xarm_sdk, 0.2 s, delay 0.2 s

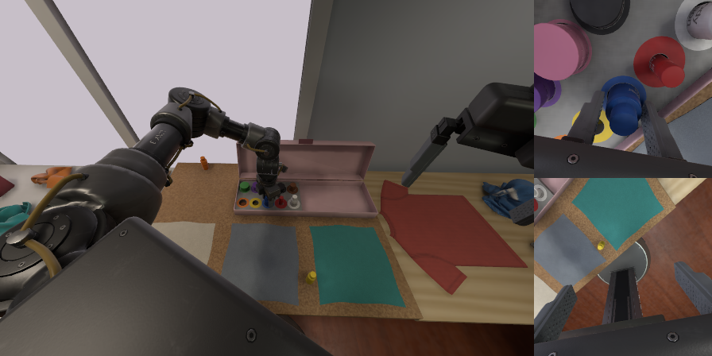R 371 -109 1280, 0 0 -100, 0 -100 0, 110. L 506 260 849, 0 0 -100, -52 -85 0, 42. Base. Head 30 47. Camera 119 40 1463, 59 34 -73, 50 -87 0
right.set_servo_cartesian([370.9, -108.9, 1279.6, -179.9, 0.0, 0.0])
right.set_gripper_position(850)
left.set_servo_cartesian([506.5, 259.6, 848.6, 179.9, -0.2, -31.3])
left.set_gripper_position(323)
base.move(0.0, 0.0, 0.0)
head.move(30.1, 46.9)

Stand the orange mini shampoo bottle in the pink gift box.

left.set_servo_cartesian([506.1, 261.0, 882.7, 180.0, -0.3, -31.3])
head.move(30.0, 47.1)
